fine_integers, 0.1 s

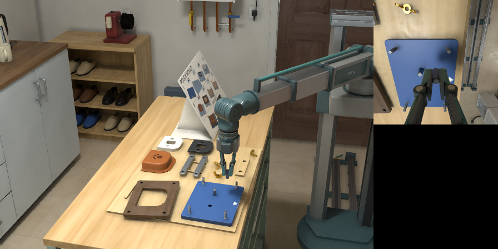R 702 -465 108, -1 0 -100, 0 100 0, 11. Base. Camera 2163 -218 996, -87 -23 -43, -25 97 -2
70195,-46470,10806,-12,-31306,18,1052,0,0,0

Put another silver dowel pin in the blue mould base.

76709,-49173,10399,-13,-31337,74,0,-23,9,-1
